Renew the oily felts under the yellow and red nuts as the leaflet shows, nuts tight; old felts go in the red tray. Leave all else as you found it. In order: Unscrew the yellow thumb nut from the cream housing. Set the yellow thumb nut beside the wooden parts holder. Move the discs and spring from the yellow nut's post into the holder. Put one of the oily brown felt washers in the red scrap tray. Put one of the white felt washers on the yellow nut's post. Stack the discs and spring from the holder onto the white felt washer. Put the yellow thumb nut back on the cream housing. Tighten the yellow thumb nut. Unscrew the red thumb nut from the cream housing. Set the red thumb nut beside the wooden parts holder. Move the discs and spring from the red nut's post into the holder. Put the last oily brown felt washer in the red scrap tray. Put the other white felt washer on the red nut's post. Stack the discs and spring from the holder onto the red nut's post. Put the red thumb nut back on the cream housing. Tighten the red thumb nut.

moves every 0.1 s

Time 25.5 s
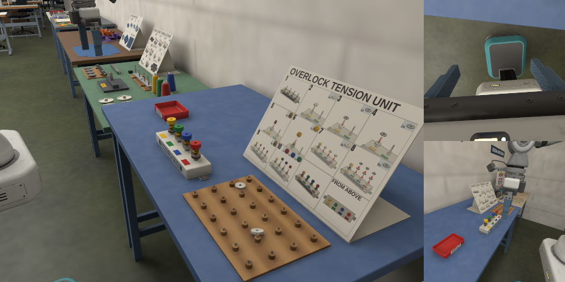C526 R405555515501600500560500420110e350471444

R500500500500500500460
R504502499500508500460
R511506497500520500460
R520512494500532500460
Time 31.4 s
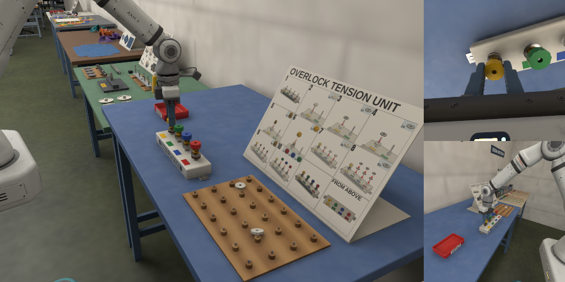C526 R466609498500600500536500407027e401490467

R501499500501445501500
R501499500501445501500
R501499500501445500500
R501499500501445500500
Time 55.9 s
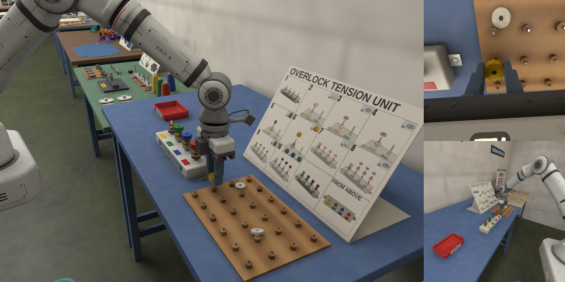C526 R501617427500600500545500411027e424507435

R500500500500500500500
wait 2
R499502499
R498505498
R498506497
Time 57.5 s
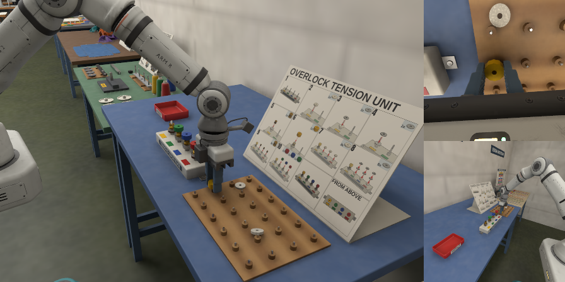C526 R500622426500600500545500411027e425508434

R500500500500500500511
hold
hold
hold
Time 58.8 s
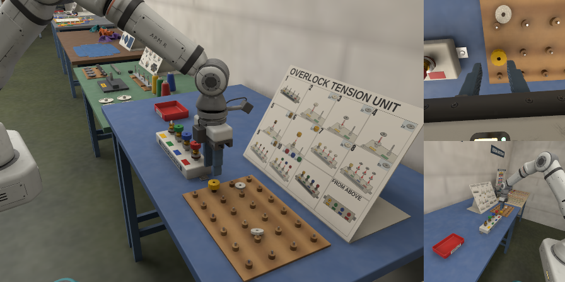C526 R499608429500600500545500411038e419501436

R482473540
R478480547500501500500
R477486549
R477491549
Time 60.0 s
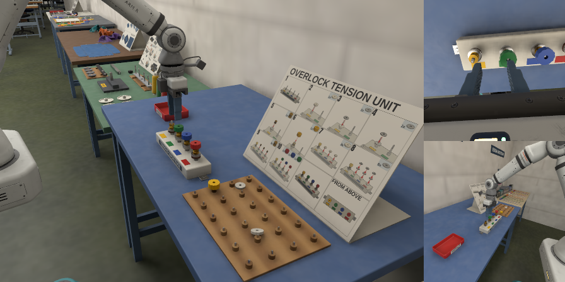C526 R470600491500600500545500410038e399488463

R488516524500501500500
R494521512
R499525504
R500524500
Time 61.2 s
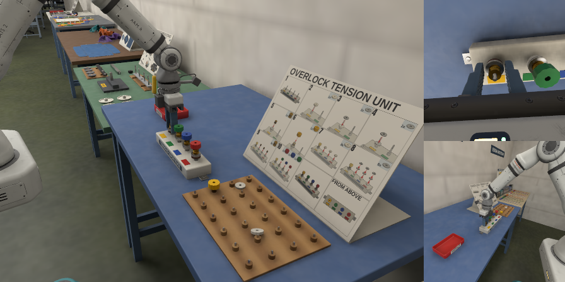C526 R467615498500600500544500410028e404493469

hold
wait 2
R500497500500500500496
R500493500
R500488500
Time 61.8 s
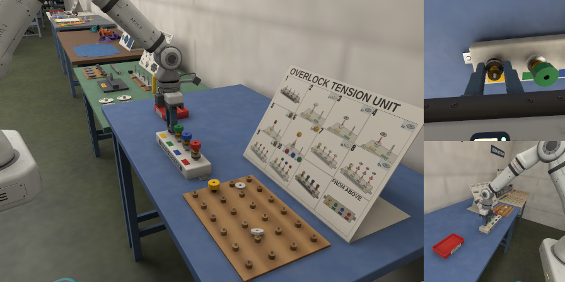C526 R467613498500600500544500410028e404493469

R500484500
R500479500
R500477498
R503478487
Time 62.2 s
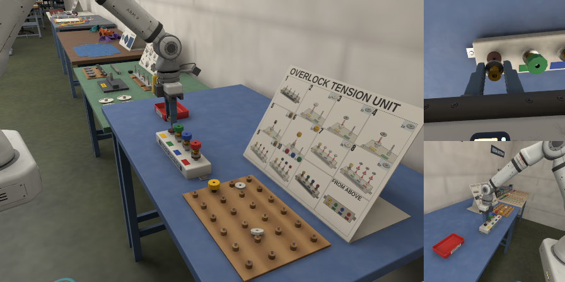C526 R467605498500600500544500410028e400489466

R507481475
R510485465
R511489459
R512492456
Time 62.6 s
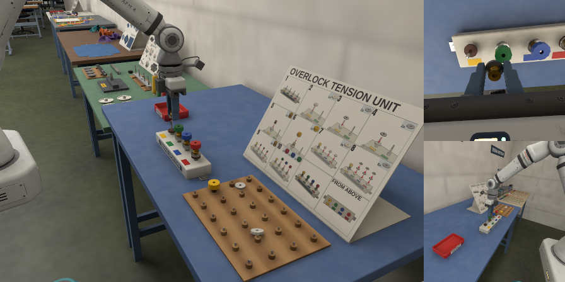C526 R470599486500600500544500410028e398486459

R513495455
R513497455
R513499455
R512501455500500500500
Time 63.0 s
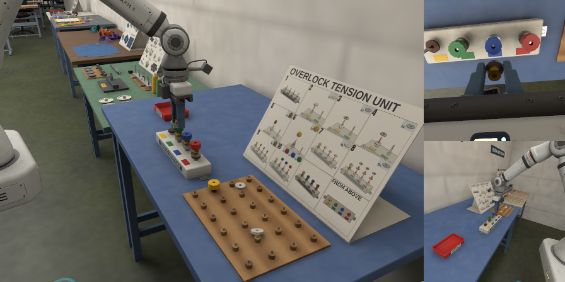C526 R476597466500600500544500410028e400486451

R512503455
R513505456
R513506456
R512510456
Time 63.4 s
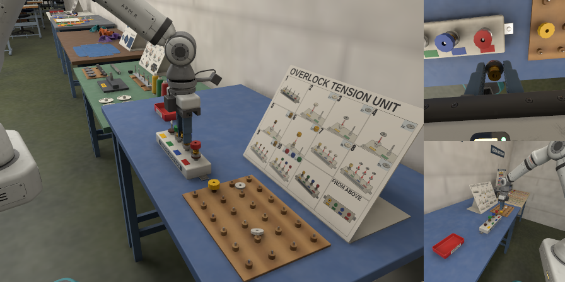C526 R482599444500600500544500410028e404489443

R512513457
R512518460
R510523463
R508528469
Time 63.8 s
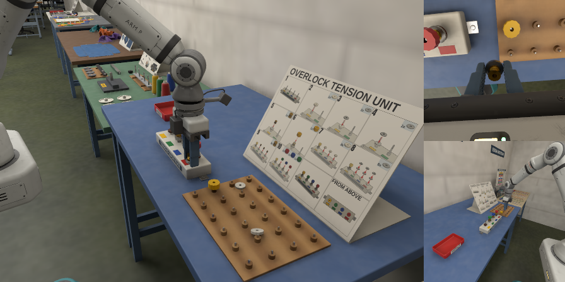C526 R487607427500600500544500410028e411494435

R506530477
R503526488
R501520496
R500512499
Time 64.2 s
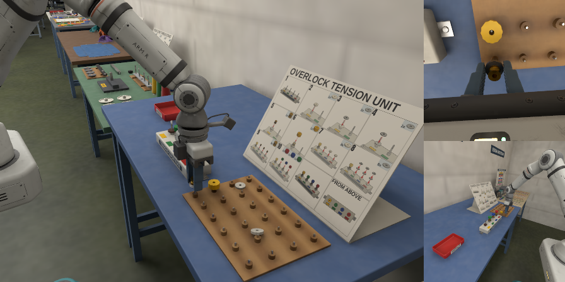C526 R489618420500600500544500410028e417500431

R500506499
R500502500
hold
hold
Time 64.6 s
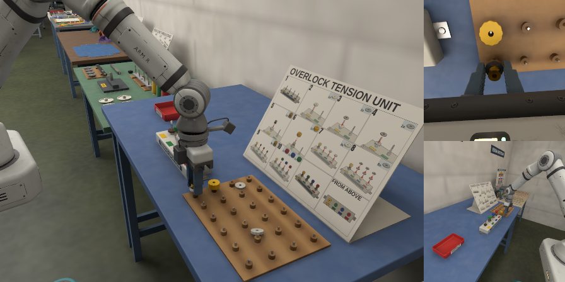C526 R489620420500600500544500410028e418501431

hold
R500503500
R500507500
R500507500
R500505500
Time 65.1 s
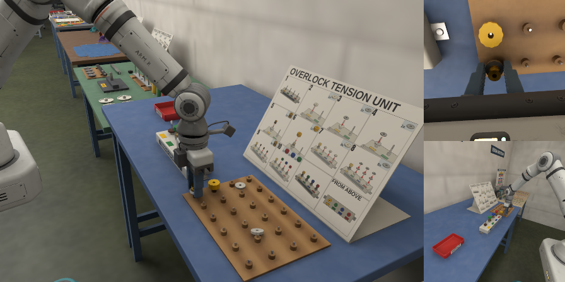C526 R489622420500600500544500410028e419502431

hold
hold
hold
R500499500500500500515
R500500500500500500511
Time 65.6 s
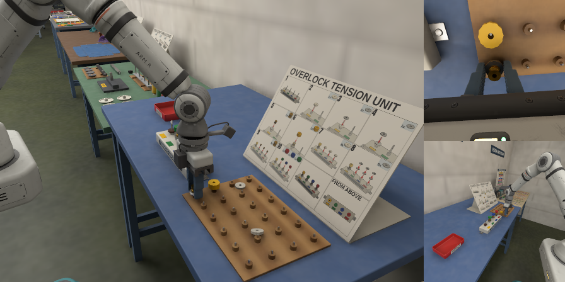C526 R489623420500600500544500410028e420502431

hold
hold
hold
hold
R500497500
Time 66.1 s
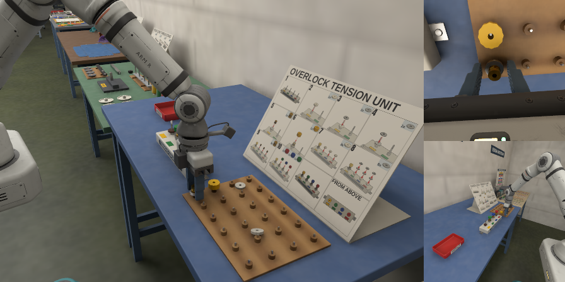C526 R489623420500600500544500410039e420502431

R500492500
R500485500
R500480500
R499475503
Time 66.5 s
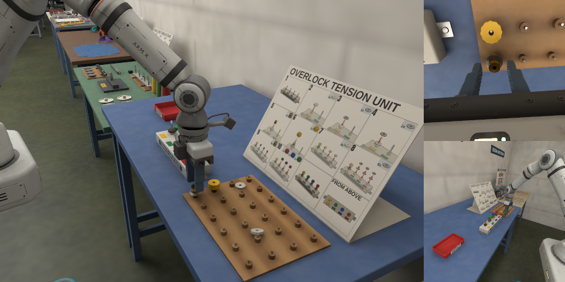C526 R489616420500600500544500410039e417500431

R497470510
R493469522
R490471537
R487476547
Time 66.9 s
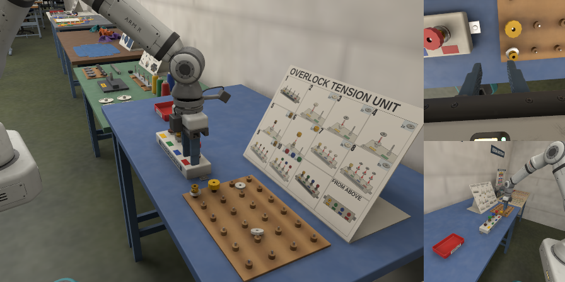C526 R486604430500600500544500410039e409493437

R485483552
R484488553
R485492554
R485495554
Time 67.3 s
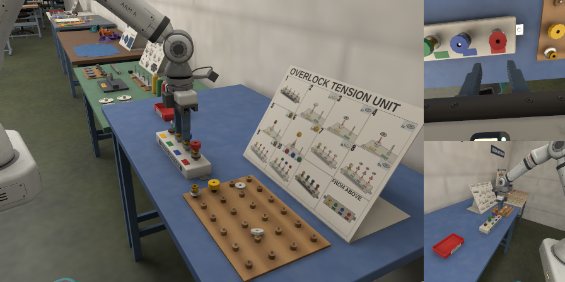C526 R479598456500600499544499410039e402487447

R484498554
R484500554
R485501555
R485504553
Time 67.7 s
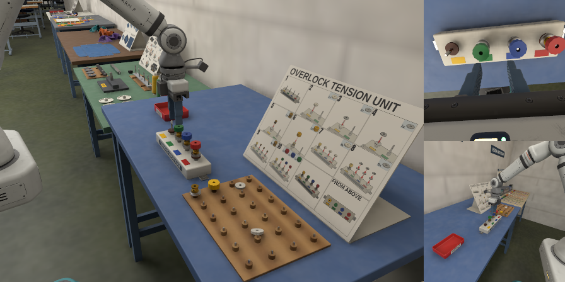C526 R472598480500600500544499410039e399486456

R485508551
R487511544
R491514533
R495516519
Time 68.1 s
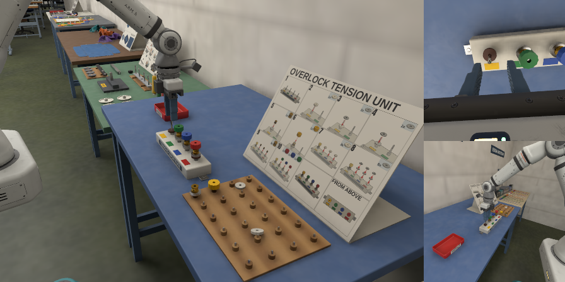C526 R467603496500600500544500410039e399488465

R498517508
R499518501
R500519499
R500517499
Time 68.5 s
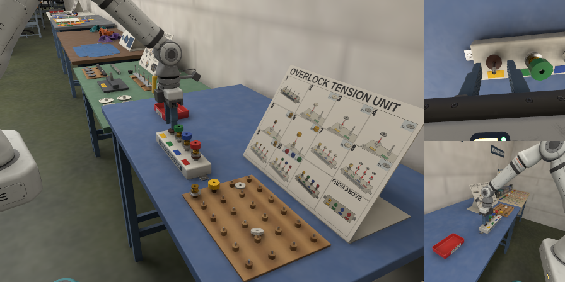C526 R467612498500600500544500410039e402491468

R500514500
R500509500
R500504500
hold
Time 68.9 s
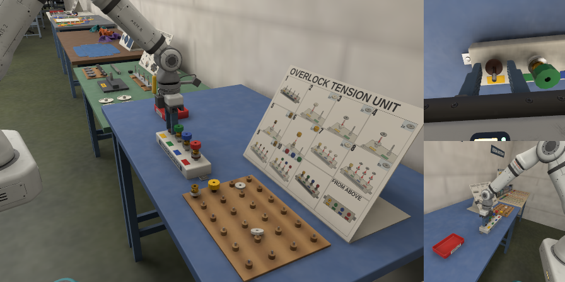C526 R467615498500600500544500410039e404493469

hold
R500500500500499500483
hold
hold
hold
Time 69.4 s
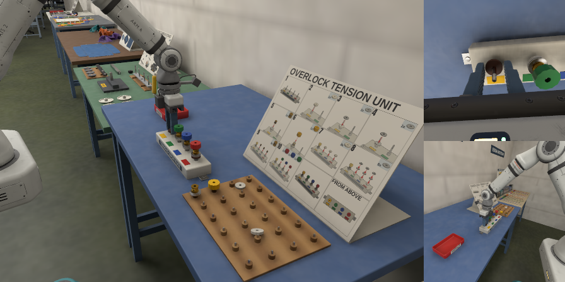C526 R467615498500600500545500410027e404493469

hold
hold
R500500500500500500494
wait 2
R500497500
R500493500
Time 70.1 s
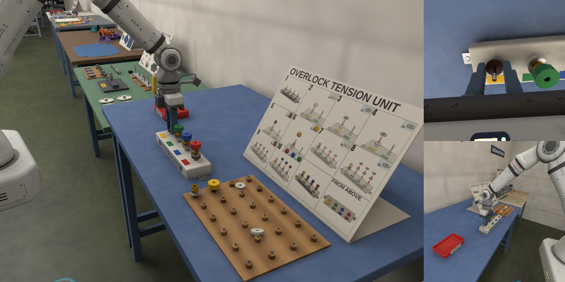C526 R467615498500600500545500410026e404493469

R500488500
R500483500
R500478499
R499477502
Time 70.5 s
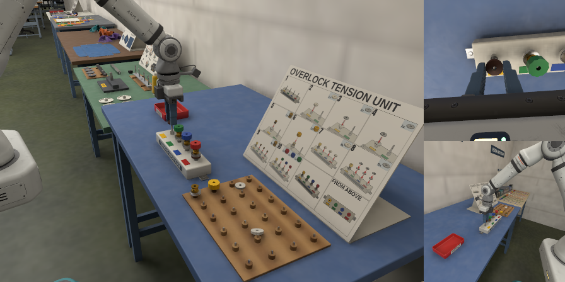C526 R467606498500600500545500410026e401490467

R497483514
R495492528
R494499541
R492503548
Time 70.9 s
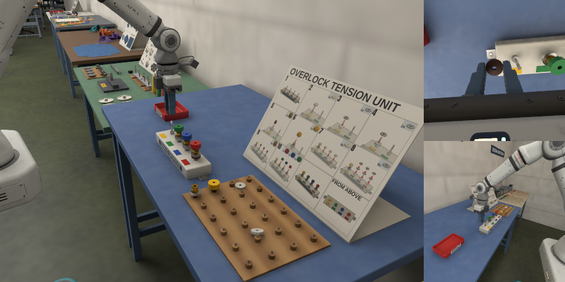C526 R465603509500600500545500410026e399490471

R491505550
R492507550
R492508550
R492509550
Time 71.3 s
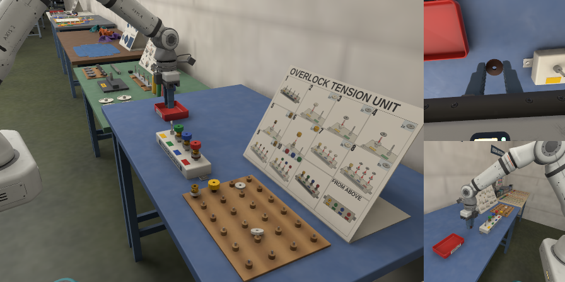C526 R461606530500600500544500410026e400496483

R491510550500500500500
R492511549
R493512544
R494512536
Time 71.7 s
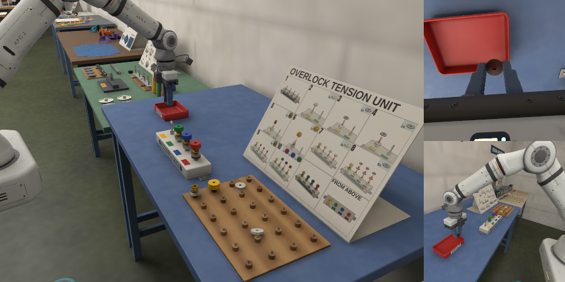C526 R457612553500600499544499410026e401505495

R495510526
R497509517
R499509508
R499509502
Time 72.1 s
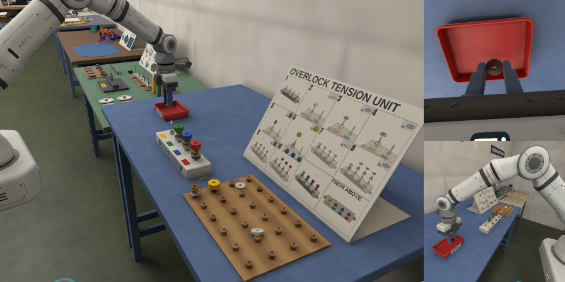C526 R456615560500600500544500410026e401510501

R500505500
hold
hold
R499507498
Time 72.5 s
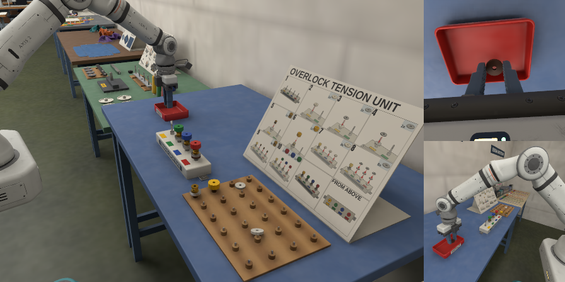C526 R456617560500600500544500410026e402511501

R499514497
R499518497
R500516498
R500511498
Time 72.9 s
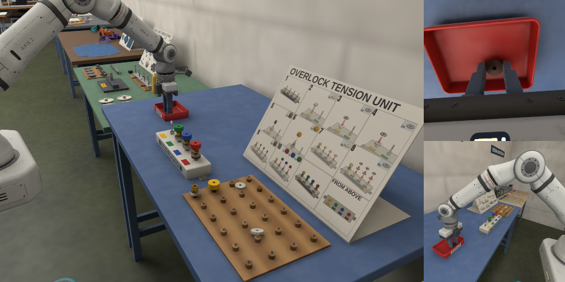C526 R456624559500600500544500410026e403513502

R500506499
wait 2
R499500500500500500515
R499500500500500500512
hold
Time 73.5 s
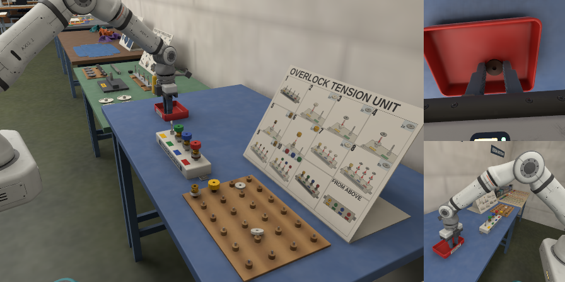C526 R456625559500600500544500410026e403514502

hold
hold
hold
R500499500
R500494500
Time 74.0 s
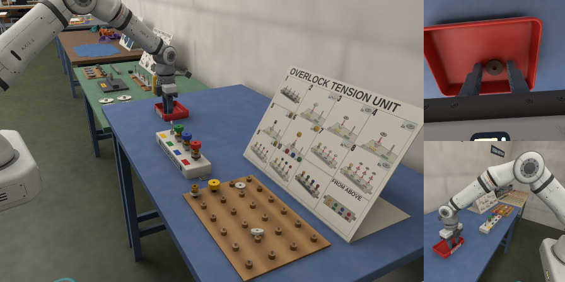C526 R456625559500600500544500410038e403514502

R500488499
R500481499
R501477498
R507481487
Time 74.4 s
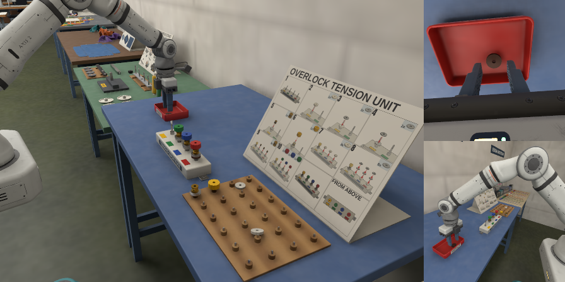C526 R456618558500600500544500410038e402510500

R513488473
R519493460
R521494454500501500500
R522496451
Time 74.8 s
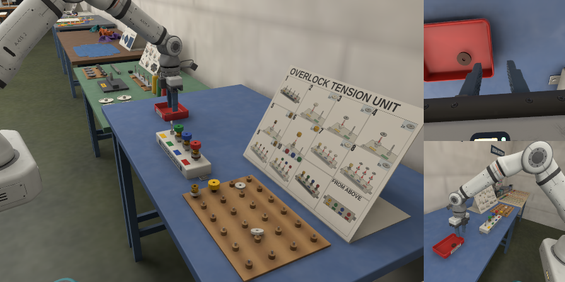C526 R462614545500600500544500410038e404505491

R523497450
R523498450
R523498451
R523498451
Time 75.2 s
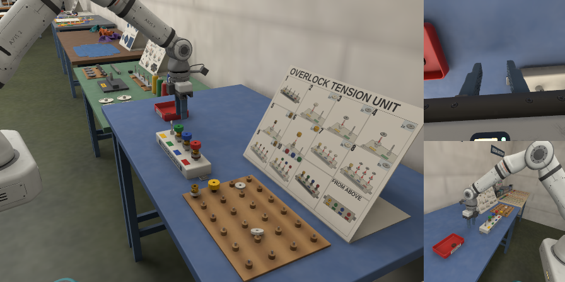C526 R472613524500600500544500410038e408501480

R523499451
R523498451
R523498451500501500500
R523499451
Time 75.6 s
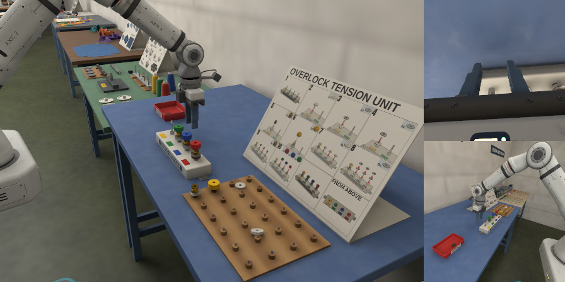C526 R482612502500600500544500410038e413501470

R523500451
R522500451
R522500451
R523500451
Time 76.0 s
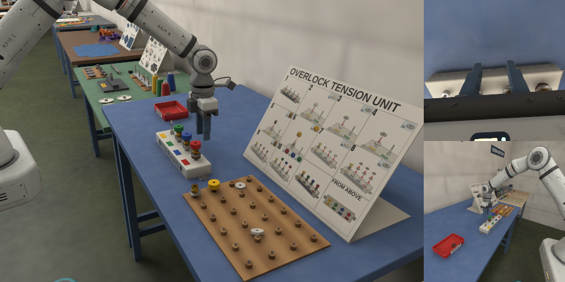C526 R494612478500600500543500410038e418502459

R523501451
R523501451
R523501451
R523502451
